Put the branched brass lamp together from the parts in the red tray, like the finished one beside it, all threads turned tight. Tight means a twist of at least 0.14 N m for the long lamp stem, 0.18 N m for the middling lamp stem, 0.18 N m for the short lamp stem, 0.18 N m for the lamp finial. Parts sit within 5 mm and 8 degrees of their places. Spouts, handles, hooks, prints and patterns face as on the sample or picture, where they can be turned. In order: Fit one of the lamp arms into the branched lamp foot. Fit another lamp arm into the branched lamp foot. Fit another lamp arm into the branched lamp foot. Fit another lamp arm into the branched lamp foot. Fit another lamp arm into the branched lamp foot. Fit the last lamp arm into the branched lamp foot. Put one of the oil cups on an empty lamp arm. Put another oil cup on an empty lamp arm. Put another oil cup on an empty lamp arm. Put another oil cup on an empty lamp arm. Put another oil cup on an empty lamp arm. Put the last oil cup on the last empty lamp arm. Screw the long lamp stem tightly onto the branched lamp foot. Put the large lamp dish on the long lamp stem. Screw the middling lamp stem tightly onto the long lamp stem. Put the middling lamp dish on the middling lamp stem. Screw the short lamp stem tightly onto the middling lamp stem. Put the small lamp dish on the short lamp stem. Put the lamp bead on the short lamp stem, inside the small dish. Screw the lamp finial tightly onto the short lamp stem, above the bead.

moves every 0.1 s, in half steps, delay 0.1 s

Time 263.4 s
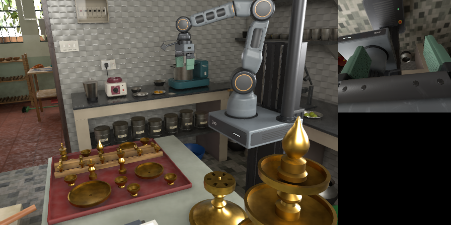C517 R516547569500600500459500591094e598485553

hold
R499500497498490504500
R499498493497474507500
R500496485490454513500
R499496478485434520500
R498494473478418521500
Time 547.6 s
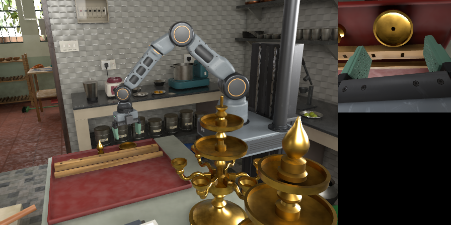C517 R447616526500600500587500549093e510507530

R498526499
R499508497500502500500
hold
R500500500
R500504500
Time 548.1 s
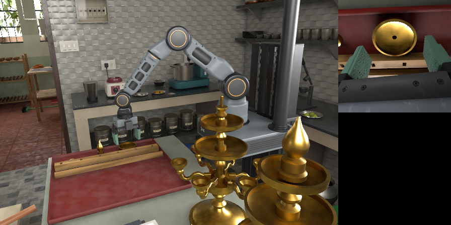C517 R447620526500600500588500548093e507511530

R500522500
R501540498500498500500
R501542498
R498534499
R500520500
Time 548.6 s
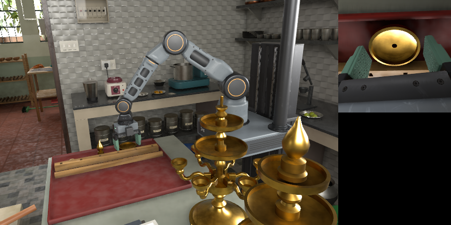C517 R447628526500600500587500549093e504515530

hold
hold
R500498500500500500460
R500500500500500500460
R500500500500500500460
R500500500500500500460
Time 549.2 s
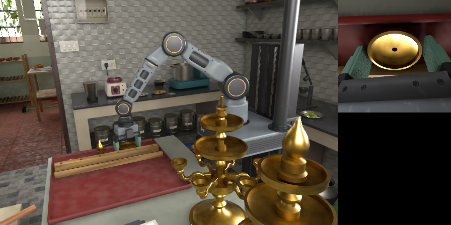C517 R447630526500600500587500549087e502516530

R500500500500500500460
R500500500500500500490
R500500500500500500490
R500500500500500500490
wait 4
R500478500
R501454498
R508426491
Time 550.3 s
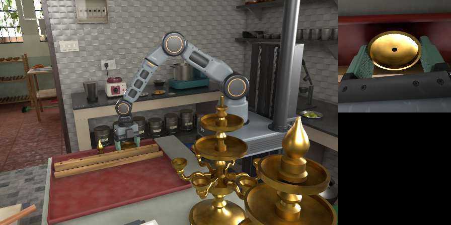C517 R447628526500600500587500549079e503515530

R516406478
R530396461500502500500
R543400445
R553408432
R558416425501502498500
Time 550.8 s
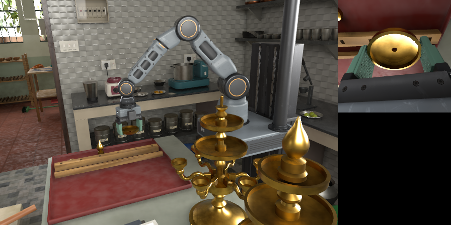C517 R453604518499600500587501548079e518500527

R560422421
R563424420500502500500
R564426417
R565430415498502499500
R566434413499502497500
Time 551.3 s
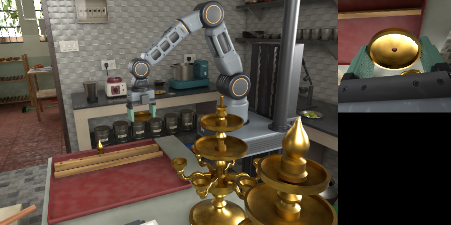C517 R470583497499600500588501547079e538489523

R566436413501502498500
R567436411500502500500
R568438412
R568438412498502499500
R567438409
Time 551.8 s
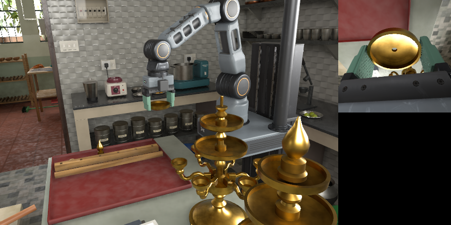C517 R489566474499600500589501546079e552486522

R567440409501502498500
R569440410500502500500
R569440410498502499500
R570440408498502499500
R568444407
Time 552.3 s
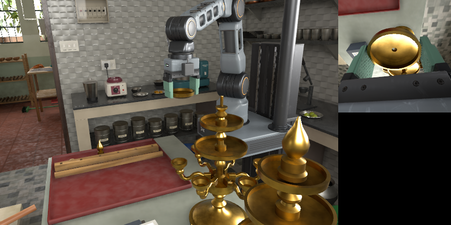C517 R509549451499600500590500544079e556485519

R569446406500502500500
R571446406
R571450406500502500500
R566462413498502499500
R559476423498502499500
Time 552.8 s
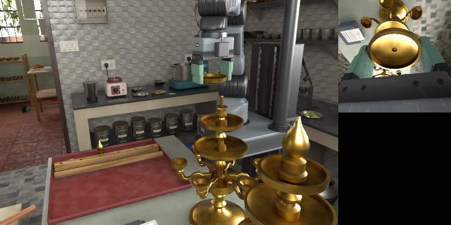C517 R528534426499600501590500543079e556489506

R538500451
R516520478
R502518494
R500506500
hold
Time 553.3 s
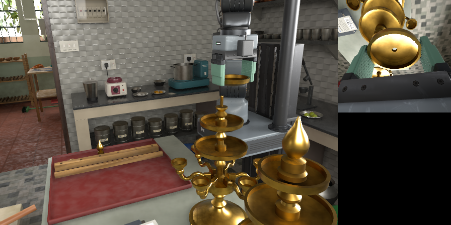C517 R537534415500600500591500542079e557493497

hold
R488502493
R477508483
R468512478501500498500
R469512480
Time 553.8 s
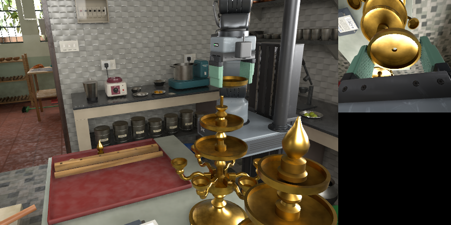C517 R534536413500600500591500542079e555496493

R476512485
R483514488
R492508494
hold
hold
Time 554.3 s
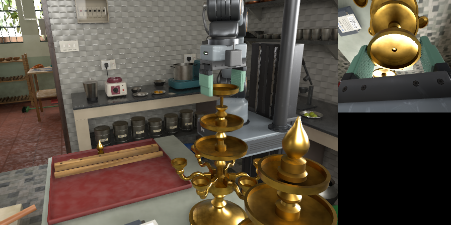C517 R529539409500600500591499542079e553498490

hold
R500500500
R501504498
R501506498
R501508498
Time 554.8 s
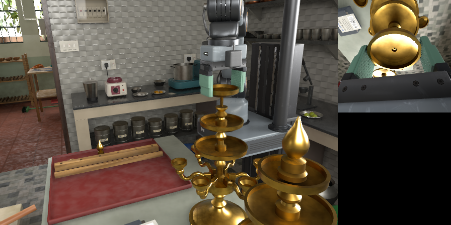C517 R530539409500600500591500542079e553498490

R502508501
R501508503
R500508500
R500510500
R500510500
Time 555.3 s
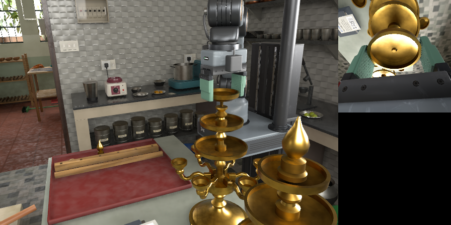C517 R530542409500600500591500542079e553498490

R499508502
R499508502
R500508500
R500508500
R500508500
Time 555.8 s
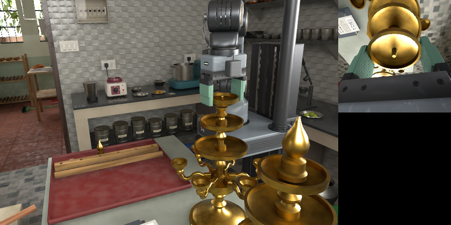C517 R530545409500600500591500542079e553498490

R500508500
R500508500
R502508501
R501504503
hold
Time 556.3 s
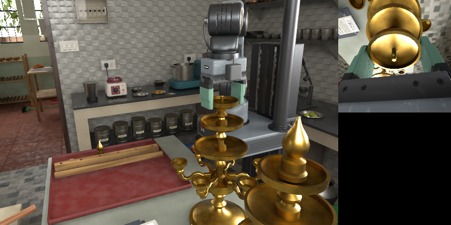C517 R530547409500600500591500542079e553498490

R500498500
hold
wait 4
R499500502500500500511
hold
hold
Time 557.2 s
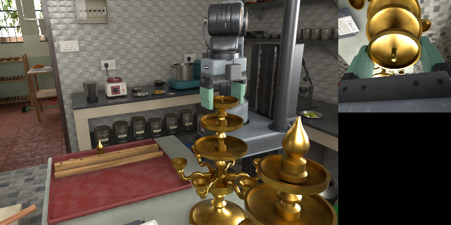C517 R530547409500600500591500542079e553498490

R500500500
hold
hold
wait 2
R500480500
R499454502500502500500
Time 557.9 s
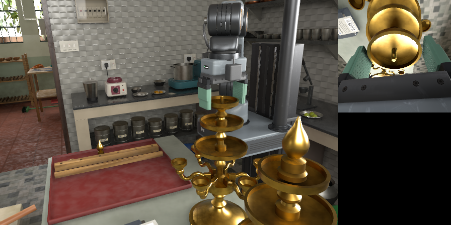C517 R530546409500600500591500542090e553498490

R490430513497506501500
R475416528497510503460
R446424549496520505460
R422444565494530508460
R407464575492536509460
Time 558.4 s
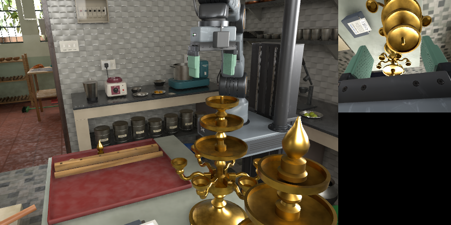C517 R521528416498600497595503531081e552495494

R401478577489538510460
R400488577489540510460
R400494577488540508468
R400498577488538508500
R397502578485538509500
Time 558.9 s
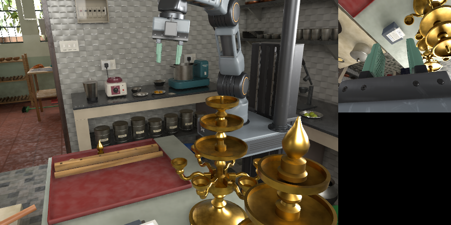C517 R494523437487599489599512494036e549489509

R398506576485538509500
R398508576486538507500
R399510574484538506500
R399512574482538505500
R399516574482538505500
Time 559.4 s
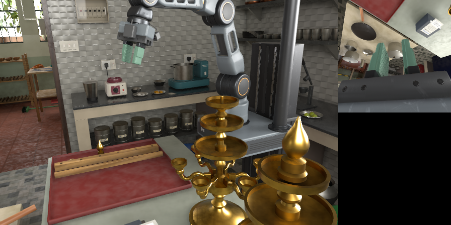C517 R466525457476595481589514457026e545488516

R399522574481536505500
R400530570481534505500
R401538568481534503500
R402546565481532503500
R403556563481530503500
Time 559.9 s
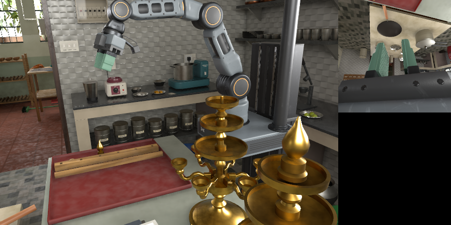C517 R439532476467591474570505429026e535491520

R407564558481528503500
R414574554482526501500
R419584548484524502500
R425592544485522500500
R430598537487518501500
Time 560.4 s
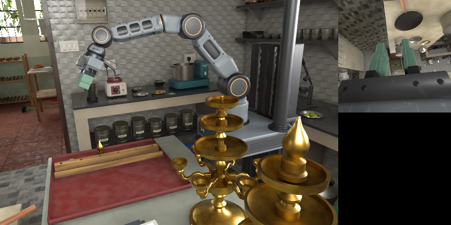C517 R415552490459586469550493414026e519500523

R436604531488516502500
R443610526491512501500
R449614522491510501500
R454618515493508501500
R458622510494508499500
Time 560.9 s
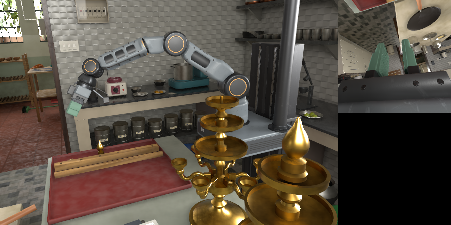C517 R398580498455583466538484409026e503516526

R465624505496506500500
R471624503
R476616500499500502500
R482604497
R489578495
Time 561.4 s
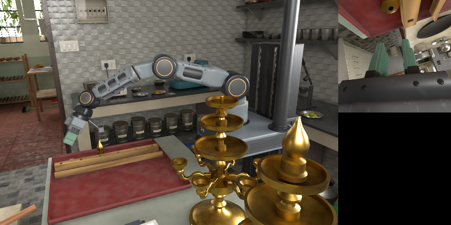C517 R389612500454582465535481408026e492538526

R495550496
R499524497
hold
hold
hold
hold
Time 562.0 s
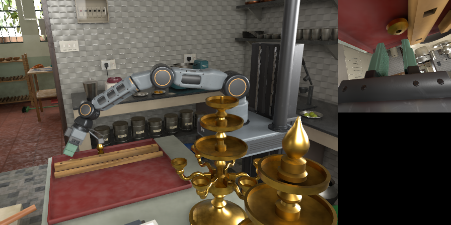C517 R388621500454581465535481408026e489548526

hold
R497502501498502499500
R496504500
R497508501
R498510499
R500510500
R500510500
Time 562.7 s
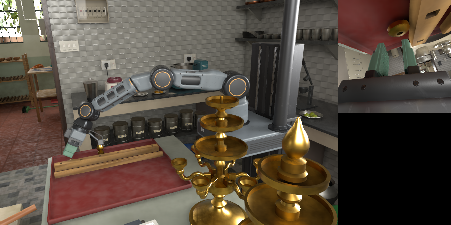C517 R388623500453581465534480408026e489550526

R500508500
R500506500
R500504500
R500504500
R500504500
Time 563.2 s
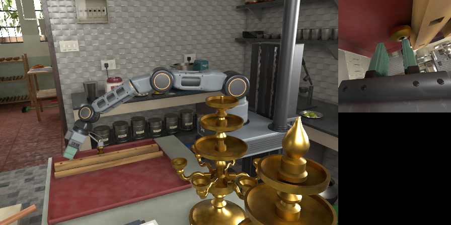C517 R388625500454581465534480408026e489552526

R500504500
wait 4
R500502500
hold
hold
R500502504
R499502508
R496502515
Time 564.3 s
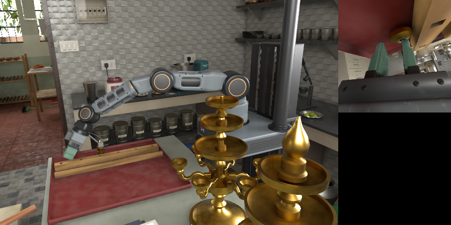C517 R388625500453581465535480408026e489552526

R493502517
R492502518
R493502521
R493502521
R493502517
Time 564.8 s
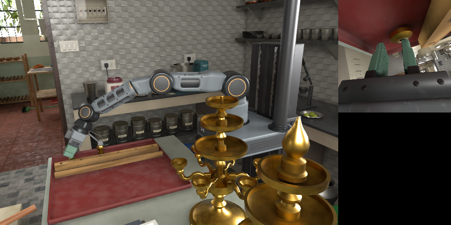C517 R386625504454581465534480408026e488555528

R496502509
R498502504
hold
hold
R500488500
R501474498504498500522
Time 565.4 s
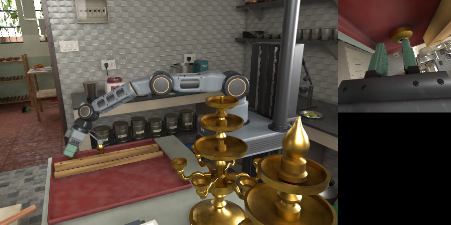C517 R385625507454581465534480408027e488557529

R504464491514496502500
R509468480525492502500
R509480478526492500500
R507494483522494499500
R503500493513496499500
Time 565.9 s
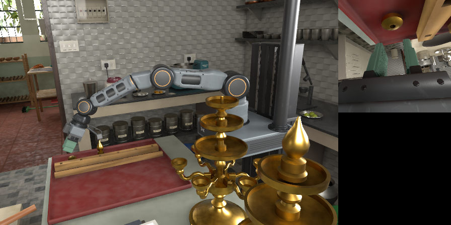C517 R387619503454585475539494408035e489549525

hold
hold
hold
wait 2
R502520501
R502540501499500502500
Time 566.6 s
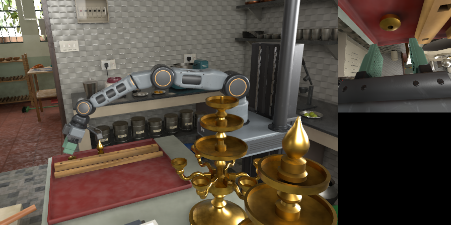C517 R387619503455587479540499409049e489548524

R502544501
R502534501
R500518500
hold
hold
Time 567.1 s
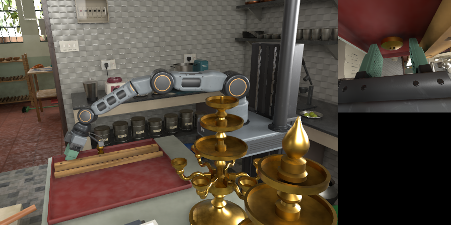C517 R388628503454586479540499409049e489554524

R500498500500500500460
R500498500500500500460
R499498502500500500460
hold
R500500500500500500460
R501500498500500500466
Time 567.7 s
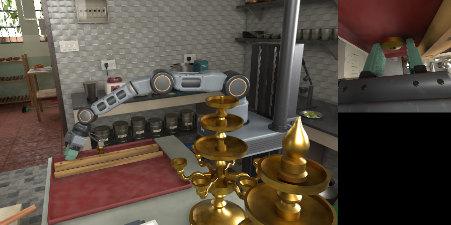C517 R388627503454586479540499409034e489554524

hold
R500500500
hold
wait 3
R500480500
R503454497500498500500
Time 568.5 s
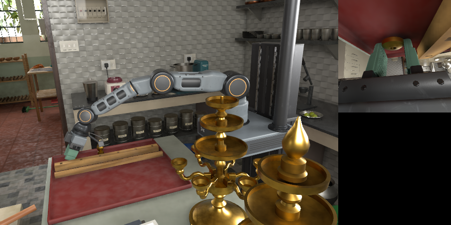C517 R388627503454586479540499409032e489553524

R518426488500494500500
R534408476500490500500
R554402460501484498500
R570406449501480498500
R581414443500478500500
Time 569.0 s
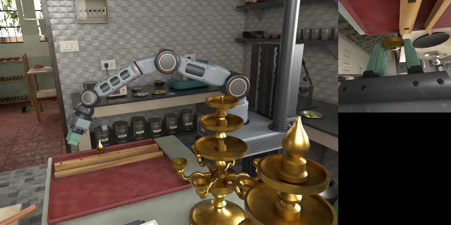C517 R397605497456586475549500413032e494533523

R586420441500476500500
R589428436501474498500
R591432435501472498500
R594434434501472498500
R596436433501472498500
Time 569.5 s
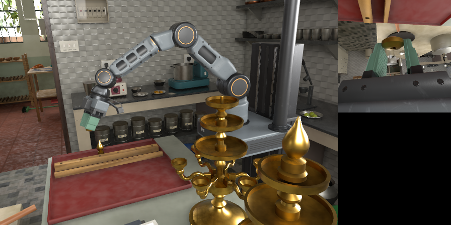C517 R421585481463586466568501426032e511508519

R596440433501472498500
R596442433499472497500
R597444431498472499500
R597444431500472500500
R597444431501472498500
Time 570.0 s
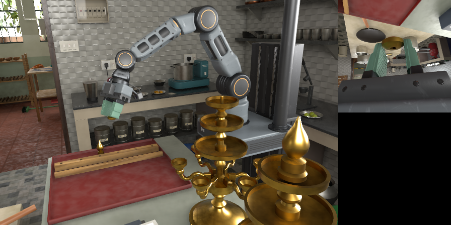C517 R448569463472586458584500446032e530494517

R600444430501470498500
R600446430498470499500
R599446432498472499500
R599444432501472498500
R599446432501470498500
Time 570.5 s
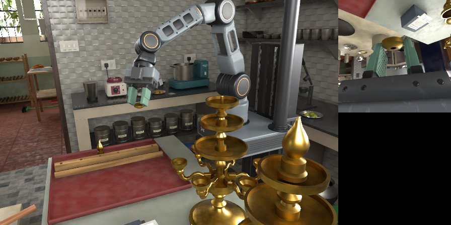C517 R475554445484587453595500470032e546488519

R600446430500470500500
R602448431500472500500
R602448431499472497500
R602450431499470497500
R600450430500470500500
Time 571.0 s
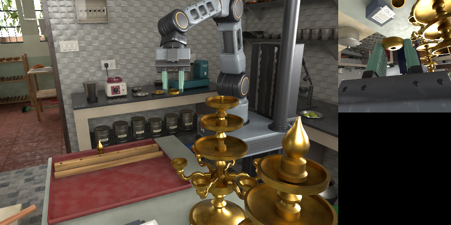C517 R503540428498587450600500496032e554486519

R602454431500470500500
R598464433498472499500
R586478441498476499500
R556504461501484498500
R526522481501492498500
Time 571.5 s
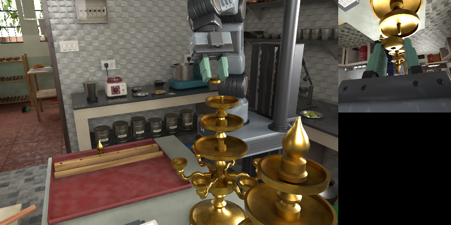C517 R528531412509587451598501520032e557486514

R507520494
hold
hold
hold
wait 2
R500502489497500501500
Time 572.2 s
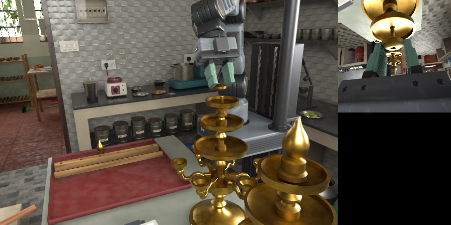C517 R530534411511587452598500522032e557487512

R502504479
R504506476
R502506481
R500504489497500501500
hold
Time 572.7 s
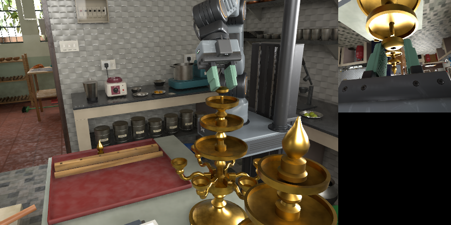C517 R530536406511586451598500522032e556488509

hold
hold
hold
R501502503
R501506503503500499500
R500510500
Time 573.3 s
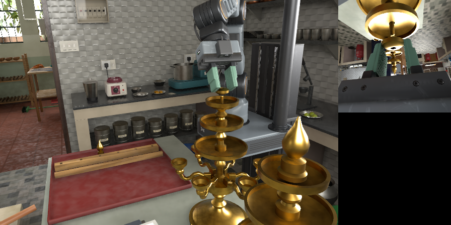C517 R530536406510586450598501522032e556488509

R500510500
R500510500
R500508500
R500510500
R499510502
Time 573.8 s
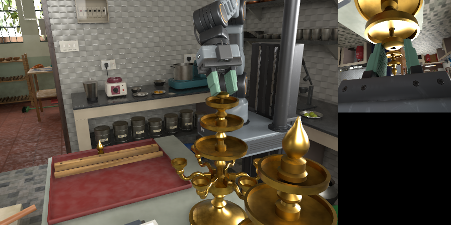C517 R530539406511587451598500522032e556488508

R499510502
R500508500
R500510500
R500508500
R499504502
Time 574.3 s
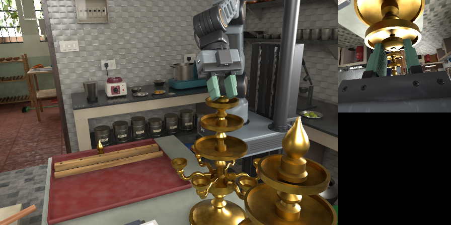C517 R530542406511587451598500522032e556488508

hold
R500500500
hold
R500500500500500500510
R500500500500500500509
hold
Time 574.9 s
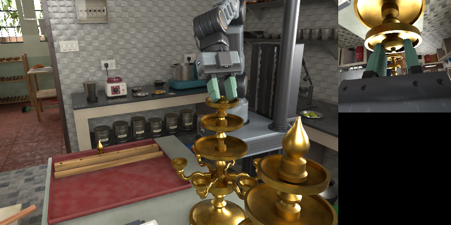C517 R530543406511587451598500522032e556488508

hold
hold
hold
hold
hold
R499480502
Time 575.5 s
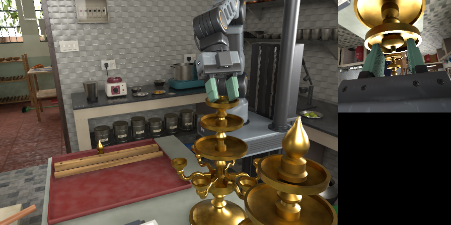C517 R530542406511587451598500522041e556488508

R499460506499496502503
R491454535500478511500
R479464569501458522500
R470492596504442532500
R462522608504432537500
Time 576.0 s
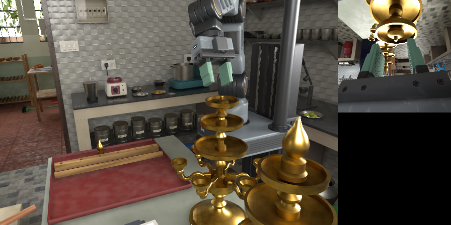C517 R527534416511588453590512542044e557486514

R449538609505426539500
R438542604506424537500
R430544598507422535500
R427546595505422533500
R423546593506422531500
